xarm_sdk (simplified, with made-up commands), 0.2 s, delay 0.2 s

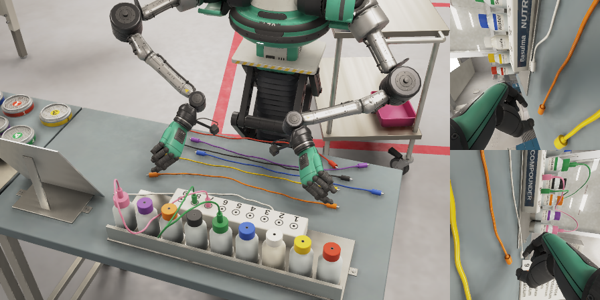R 501 -235 49, 31 -70 -64, 91 41 -1, 15, tips 15 26 124, 15 68 125, 6 44 74, -10 40 66, -22 39 59. L 475 278 48, 1 77 -64, -100 2 0, 15, tips 15 -26 125, 15 -68 126, 6 -43 74, -10 -40 66, -22 -39 59. Base. Camera 1528 374 1072, -72 -27 -64, -33 94 -3
right.set_servo_cartesian([500.5, -235.0, 49.4, -179.5, 50.0, 114.6])
right.set_gripper_position(133)
right.move_thumb(14.9, 25.9, 124.2)
right.move_index(14.9, 68.1, 125.2)
right.move_middle(6.3, 43.5, 73.9)
right.move_ring(-9.7, 40.3, 65.6)
right.move_little(-21.6, 39.5, 59.1)
left.set_servo_cartesian([474.8, 277.6, 48.3, -179.8, 50.2, -90.7])
left.set_gripper_position(133)
left.move_thumb(14.7, -25.6, 124.8)
left.move_index(15.0, -67.8, 125.7)
left.move_middle(6.4, -43.3, 74.2)
left.move_ring(-10.0, -40.0, 65.8)
left.move_little(-21.6, -38.6, 59.1)
base.move(0.0, 0.0, 0.0)

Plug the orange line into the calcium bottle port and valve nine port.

right.set_servo_cartesian([500.3, -236.4, 26.0, -180.2, 50.2, 114.6])
right.set_gripper_position(135)
right.move_thumb(15.5, 25.1, 124.4)
right.move_index(14.6, 67.9, 124.9)
right.move_middle(6.2, 43.7, 74.0)
right.move_ring(-9.7, 40.4, 65.3)
right.move_little(-21.2, 39.5, 58.6)
left.set_servo_cartesian([474.2, 276.8, 24.7, -179.7, 50.0, -90.6])
left.set_gripper_position(131)
left.move_thumb(14.9, -26.1, 124.8)
left.move_index(14.9, -67.4, 125.6)
left.move_middle(6.3, -43.3, 74.2)
left.move_ring(-10.0, -40.0, 66.0)
left.move_little(-21.2, -38.5, 58.4)
base.move(0.1, 0.0, 0.0)
